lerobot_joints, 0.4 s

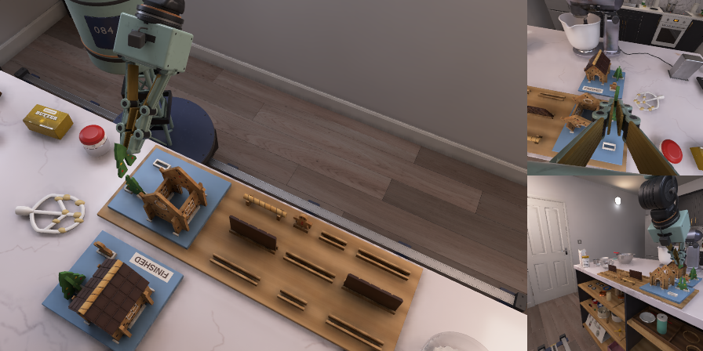R joints -32 35 136 68 -41 -12, 690 175 188, 63 -32 -71, -46 -89 -1, 7. Torso joints 258. Base. Camera 1246 427 892, -55 2 -84, 4 100 0
{"j1.pos": -32.2, "j2.pos": 34.7, "j3.pos": 135.7, "j4.pos": 68.3, "j5.pos": -40.5, "j6.pos": -12.0, "grip.pos": 4, "t1.pos": 257.7, "forward.pos": 0.0, "left.pos": 0.0, "turn_left.pos": 0.0}

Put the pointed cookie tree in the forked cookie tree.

{"j1.pos": -32.8, "j2.pos": 39.2, "j3.pos": 135.9, "j4.pos": 68.1, "j5.pos": -43.1, "j6.pos": -6.3, "grip.pos": 5, "t1.pos": 257.7, "forward.pos": 0.0, "left.pos": 0.1, "turn_left.pos": 0.0}
